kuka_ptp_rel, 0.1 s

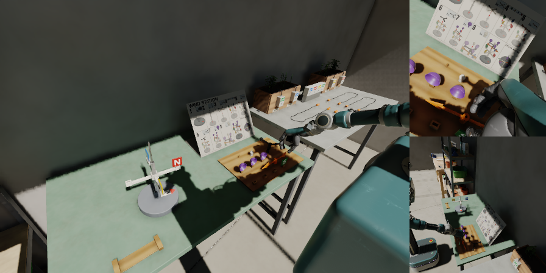R joints 43 91 -73 91 110 -23 -10, 456 -486 119, 1 18 -98, 100 -4 0, 20, tips 15 29 124, 24 64 125, 6 65 125, -10 40 66, -21 39 60. Torso joints 731. Base. Camera 88 270 683, 67 -49 -56, -58 -81 2

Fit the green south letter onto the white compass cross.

PTP_REL {A1 -0.45, A2 -0.46, A3 -0.45, A4 -1.38, A5 2.54, A6 0.30, A7 -3.11}
GRIP(20.1)
